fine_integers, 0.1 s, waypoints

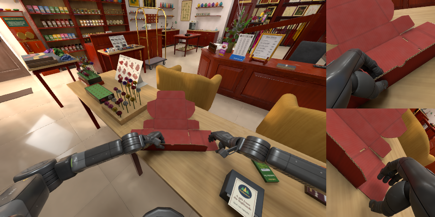R 429 -265 865, 13 3 -99, 95 27 14, 47, tips 15 16 125, 21 77 125, 4 78 125, -12 78 121, -28 80 109. L 427 13 852, -5 -45 -89, -98 21 -6, 0, tips 16 -40 124, 19 -53 124, 5 -50 125, -13 -47 121, -27 -49 109. Base. Head 2 38. Camera 95 1 1400, 77 2 -64, 3 -100 0
42898,-26529,86541,18433,24338,1641,4676,1527,1595,12451,2080,7744,12513,393,7796,12526,-1222,7822,12150,-2757,8003,10900,42735,1343,85167,17291,-21753,4715,0,1594,-4009,12352,1897,-5265,12445,454,-5021,12489,-1252,-4664,12107,-2724,-4923,10942,0,0,0,298,6580

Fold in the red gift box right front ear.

36938,-26232,85741,18407,24505,1395,4735,1536,1568,12454,2080,7730,12553,394,7758,12535,-1223,7807,12147,-2730,8047,10909,42763,1388,85052,17342,-21722,4728,0,994,-6909,10852,1997,-3665,11745,489,-4239,11992,-1076,-4237,11891,-2797,-4990,10938,-1,19,-3,383,6583
